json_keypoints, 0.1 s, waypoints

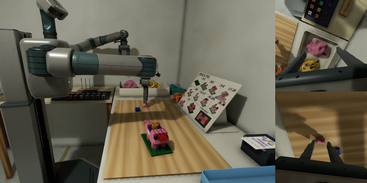R 618 51 59, 0 0 -100, -44 -90 1, 50. L 539 480 291, 0 0 -100, -35 94 0, 128. Base. Camera 279 -931 429, 26 92 -28, 96 -27 2
{"right": {"points": [618.8, 51.2, 178.6, 633.9, 82.2, 58.4, 602.7, 19.2, 58.8]}, "left": {"points": [538.9, 480.8, 410.8, 512.9, 549.5, 290.5, 565.0, 411.0, 291.2]}, "base": [0.0, 0.0, 0.000]}

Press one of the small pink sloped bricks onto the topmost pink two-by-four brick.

{"right": {"points": [618.6, 50.9, 149.6, 633.3, 82.0, 29.4, 602.6, 18.8, 29.8]}, "left": {"points": [538.3, 480.1, 411.3, 513.3, 549.3, 291.0, 563.6, 410.1, 291.6]}, "base": [0.0, -0.8, 0.000]}
